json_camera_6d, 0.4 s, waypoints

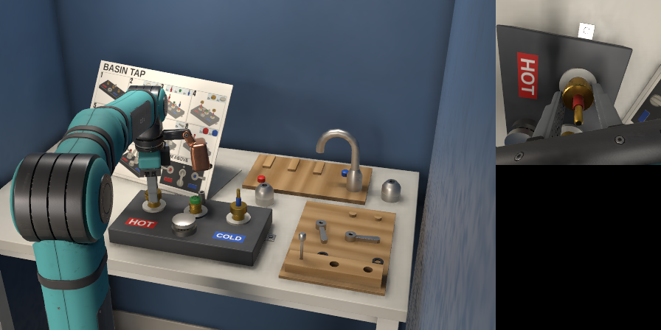R -223 65 1480, 0 88 48, -12 -47 87, 37. Camera 837, 0 -88 -47
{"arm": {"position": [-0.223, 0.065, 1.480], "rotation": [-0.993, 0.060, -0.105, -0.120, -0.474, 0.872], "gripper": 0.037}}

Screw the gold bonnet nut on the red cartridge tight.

{"arm": {"position": [-0.223, 0.065, 1.479], "rotation": [-0.625, -0.360, 0.693, 0.781, -0.297, 0.550], "gripper": 0.000}}
